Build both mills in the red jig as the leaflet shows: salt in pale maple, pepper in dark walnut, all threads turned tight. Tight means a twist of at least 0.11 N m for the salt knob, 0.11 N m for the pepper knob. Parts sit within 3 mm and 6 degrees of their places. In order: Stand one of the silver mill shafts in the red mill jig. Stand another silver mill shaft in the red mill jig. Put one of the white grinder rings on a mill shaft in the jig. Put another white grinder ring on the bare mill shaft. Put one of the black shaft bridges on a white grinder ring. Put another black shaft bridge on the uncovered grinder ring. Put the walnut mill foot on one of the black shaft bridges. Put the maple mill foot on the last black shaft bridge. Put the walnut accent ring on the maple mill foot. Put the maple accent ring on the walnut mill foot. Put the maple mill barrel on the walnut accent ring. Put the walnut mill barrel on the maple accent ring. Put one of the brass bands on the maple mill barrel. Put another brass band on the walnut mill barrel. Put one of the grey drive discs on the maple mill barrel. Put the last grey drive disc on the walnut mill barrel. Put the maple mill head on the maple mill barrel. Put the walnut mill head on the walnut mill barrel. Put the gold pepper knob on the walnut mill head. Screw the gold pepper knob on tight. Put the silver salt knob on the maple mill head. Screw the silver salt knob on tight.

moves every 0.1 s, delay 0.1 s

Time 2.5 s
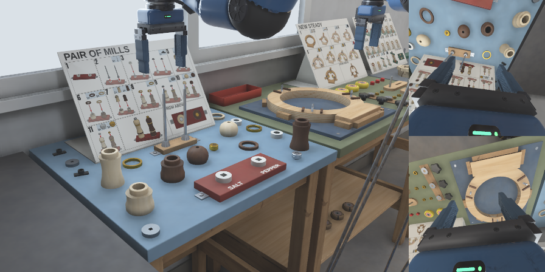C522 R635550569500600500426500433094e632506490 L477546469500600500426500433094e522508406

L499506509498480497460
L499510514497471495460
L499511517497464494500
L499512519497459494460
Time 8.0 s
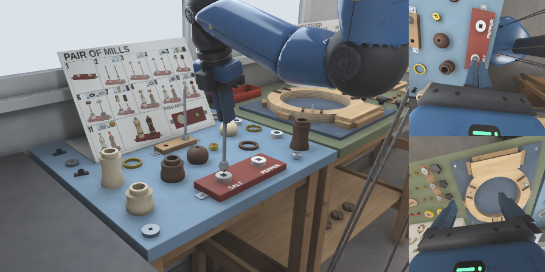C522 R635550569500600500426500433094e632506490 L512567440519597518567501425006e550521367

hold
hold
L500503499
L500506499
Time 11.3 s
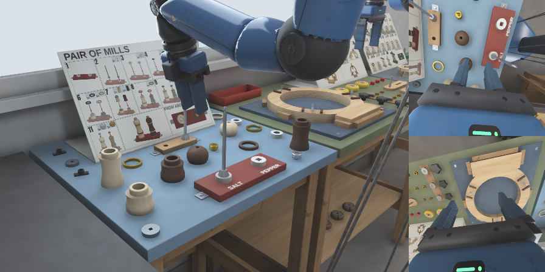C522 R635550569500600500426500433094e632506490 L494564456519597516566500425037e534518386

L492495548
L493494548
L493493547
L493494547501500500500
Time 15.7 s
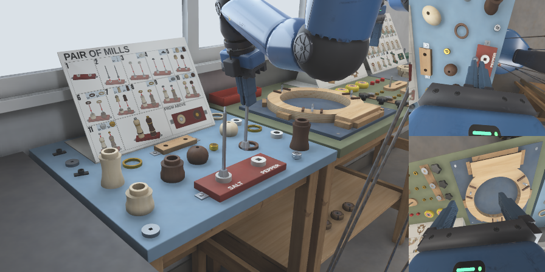C522 R635550569500600500426500433094e632506490 L530567464519597517566500425006e545520379

L516502485
L507501493
L502500498
hold
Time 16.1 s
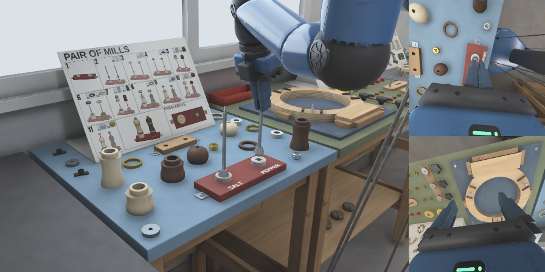C522 R635550569500600500426500433094e632506490 L534567460519597517566500425006e547521375

hold
L500503500
L500506500
L500507500
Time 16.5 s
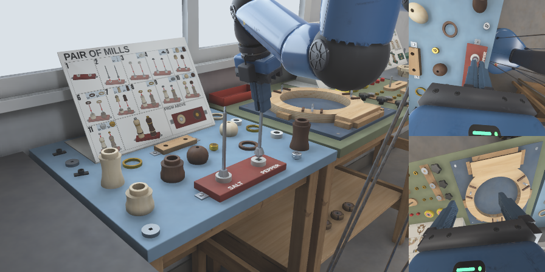C522 R635550569500600500426500433094e632506490 L535569460519597517566500425006e547521375

L500507500
L500507500
L500507500
L500504500
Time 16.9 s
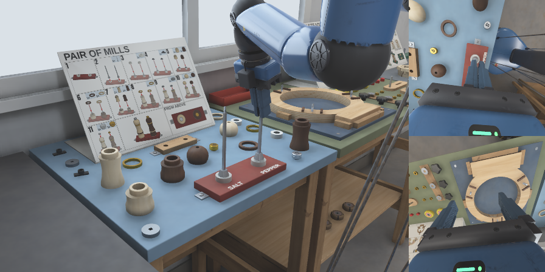C522 R635550569500600500426500433094e632506490 L534572460519597517566500425006e547521374

hold
hold
L500501500500500500531
hold
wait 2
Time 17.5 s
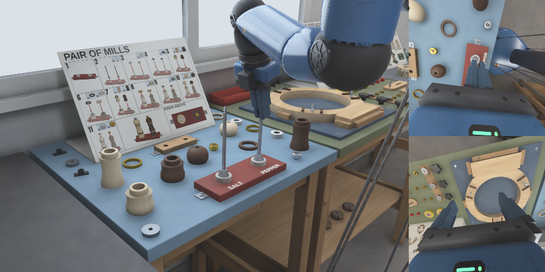C522 R635550569500600500426500433094e632506490 L535572460519597517566500425006e547521374

hold
hold
hold
hold
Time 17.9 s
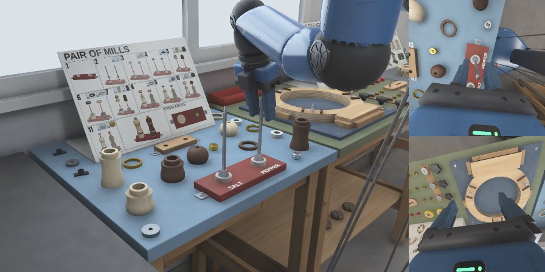C522 R635550569500600500426500433094e632506490 L535572460519597517566500425037e547521374

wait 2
R490501500498508499500 L500491500
R478502499497517497500 L500481500
R467503499495525496500 L500475500
R459504498493531497500 L499474500
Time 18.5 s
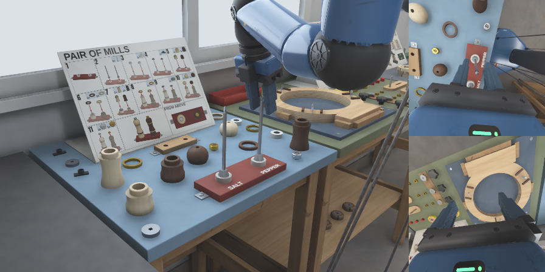C522 R627551568503600495412500452094e628504493 L535565460519597517566500425037e547521375

R454503498491535497500 L499475500
R451503497490537498500 L500477501
R451501495490537500500 L503484506501502499500
R451499492489537501500 L505490513502503498500
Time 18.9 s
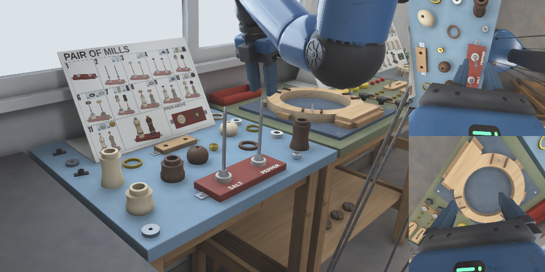C522 R605552567499598479400500505094e619498500 L535556461520596518566500424037e546520377

R452496490488537503500 L506497519503505496500
R452494489489537505500 L507501524504506495523
R452491488489537506500 L509503529505508494500
R452489487490537508500 L512503534505509493500
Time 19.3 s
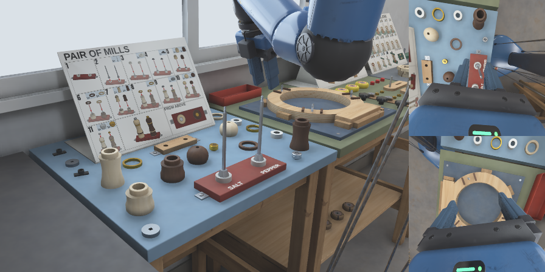C522 R584550563479593469418500557094e615494503 L538556472528594520558500419040e544519385

R452487485491537510500 L514502540506510491500
R453486484492537512500 L515500543506511490500
R453484484493537513500 L516499544506512490500
R454484484495536513500 L517498544506512489500
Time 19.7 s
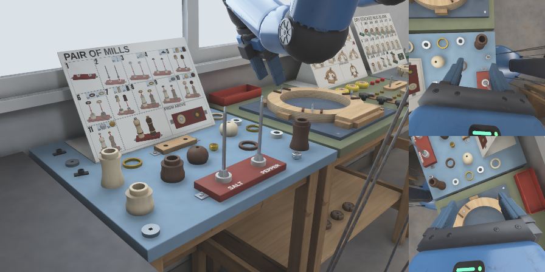C522 R563544556449583479461500592094e615503492 L545557490545587521544499410060e540514401

R457487486497534513500 L518497543506512489500
R462490487499532512500 L518497541505511489500
R471493490500525510500 L518498536504510489500
R481497493501517508500 L517499530503509490500
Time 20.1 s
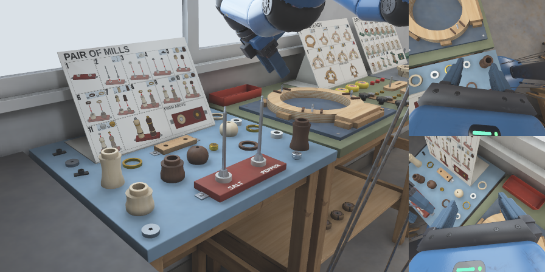C522 R546540551432573504506500600094e615513476 L553556508563576517527499404060e536503420

R491499497501509504500 L513499521503507493500
L508499513502504496500
R500499500500500501500 L504500506
hold
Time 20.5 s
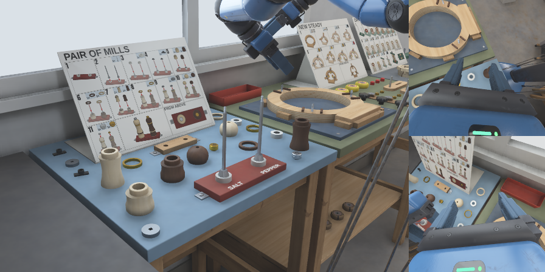C522 R544540551430571510514500599094e616514472 L557556514569571514520500402060e535495430

hold
hold
hold
hold
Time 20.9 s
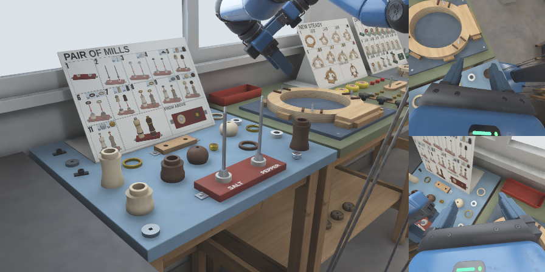C522 R544540550430571510514500599094e616514472 L557556514569571515521500402060e535495430

R500503500e500503500 L500503500e500503501
R500509500e500509500 L500509500e500508501
R500515500e500516500 L500515500e500515501
R500520500e500520500 L500520500e500519501
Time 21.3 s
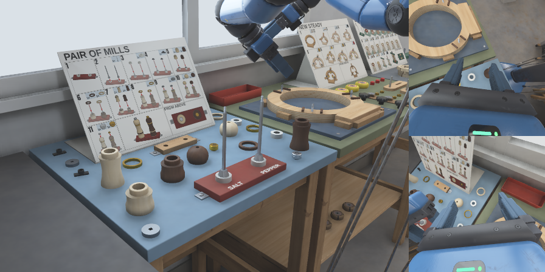C522 R544544550430571510514500599094e616518472 L557560514569571515521500402060e535498430

R500524500e500521499 L500525500e499519502
R500524500e500521499 L500524500e499518502
R501521500e500520499 L500521500e500519501
R501520499e500520499 L500519500e500520500
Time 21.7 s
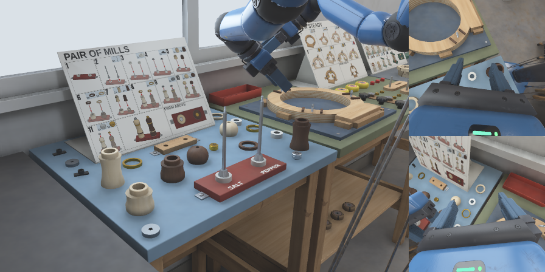C522 R544554550430571510514500599094e616527472 L557570514569571514520500402060e534507431

R500518499e500520500 L500518499e500520500
R500518500e500520500 L500518499e500520500
R500519500e500520500 L500519500e500519501
R500519500e500520500 L500519500e500519500
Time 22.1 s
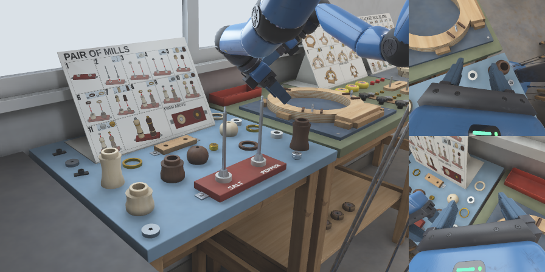C522 R544563550430571510514500599094e616535472 L557579514569571514520500402060e534515431

R500518500e500519500 L500518500e500519500
R500518500e500519500 L500518500e500519500
R500519499e500520500 L500519500e500519501
R500518499e500520500 L501519500e500520500
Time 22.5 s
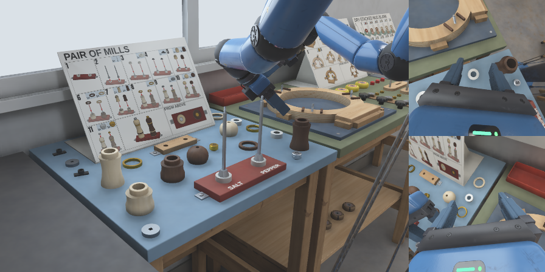C522 R544571550430571510514500599094e616544472 L557587514569571514520500402060e534524431

R500519500e500520500 L501519500e500520500
R500518500e500520500 L500518499e500520500
R500514500e500519501 L500514500e500521499
R500508500e499515501 L500508500e500517498
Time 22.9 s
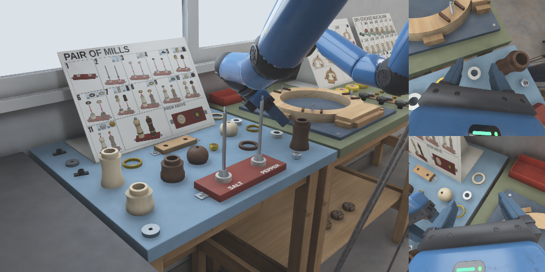C522 R544579550430570510514500599094e616553472 L557595514569571515521500402060e535533430

L500503499
hold
hold
hold
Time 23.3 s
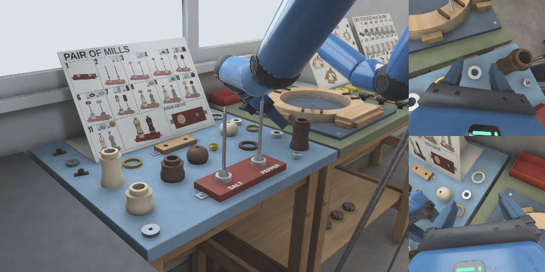C522 R544579550430571510514500599094e616554472 L557596514569571515521500402060e535535430

hold
L500511500
L500520500
L500519500
